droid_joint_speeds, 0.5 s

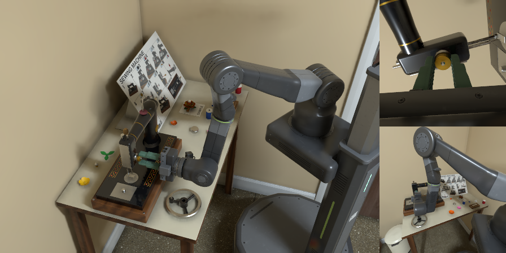R joints -75 74 94 -138 81 93, 320 589 185, 84 55 0, -11 16 -98, 25. Torso joints 531. Base. Camera -559 1095 1231, 58 -47 -67, -63 -77 0

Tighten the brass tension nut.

[0.00, 0.01, 0.00, 0.00, 0.01, 2.05, 0.83, 0.000, 0.000, 0.000, 0.000]
